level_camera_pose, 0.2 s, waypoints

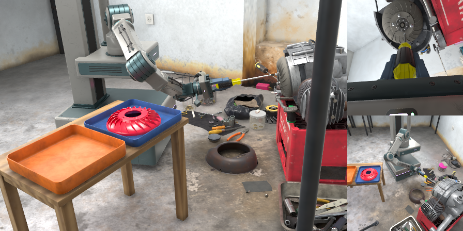R 211 579 1592, 98 -18 -12, 22 89 40, 31. Base. Camera 952, -2 42 91, 100 6 0
R553645648598482488522589540031 B500500500

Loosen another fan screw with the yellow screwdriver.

R553645647597481487523578559021
